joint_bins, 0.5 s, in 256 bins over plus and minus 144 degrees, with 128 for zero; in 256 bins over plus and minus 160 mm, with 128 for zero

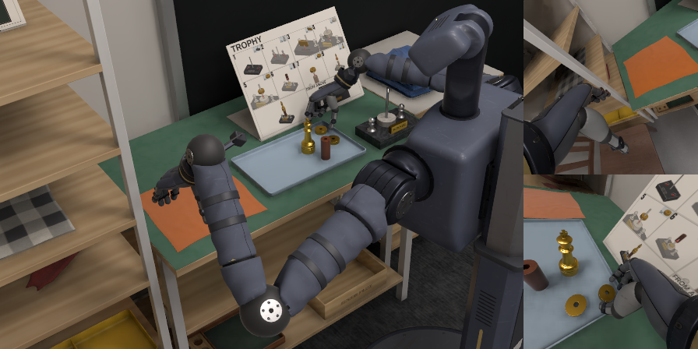R joints 57 46 -54 79 90 -61 -5, 615 -216 809, -18 29 -94, 85 53 0, 29, tips 15 17 125, 15 77 125, 6 44 74, -10 40 66, -22 39 60. L joints 5 70 36 119 76 -100 17, 407 454 1009, 0 0 -100, -100 0 0, 96, tips 15 12 123, 21 -106 124, 4 -106 125, -13 -107 122, -28 -104 102. Torso joints 580. Base. Camera -546 1112 1918, 59 -55 -59, -71 -70 -6

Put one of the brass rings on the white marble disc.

127 128 128 128 128 129 127 63 128 133 128 128 124 128 128 128 128 128 128 128 128 128 128 128 128 128 128 128 128 128 255 128 128 128 128 128 128 128 128 128 128 128 128 128 128 128 128 128 128 128
